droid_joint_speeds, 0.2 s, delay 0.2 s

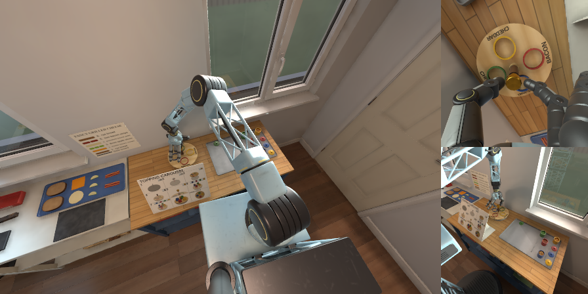R joints -11 73 25 79 -42 38 -105, 744 338 160, 0 -1 -100, -93 36 0, 37, tips 0 -32 176, 30 124 158, 0 29 178, -30 124 158. Torso joints 828. Base. Camera 10 186 1167, 54 -13 -83, -24 -97 0

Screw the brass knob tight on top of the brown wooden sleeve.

[0.48, 0.35, 0.88, -0.01, -1.11, 0.53, -1.30, 0.76, 0.000, 0.000, 0.000, 0.000, 0.000, 0.000, 0.000, 0.000, 0.000, 0.000, 0.000, 0.000, 0.001, 0.000, 0.000, 0.00]
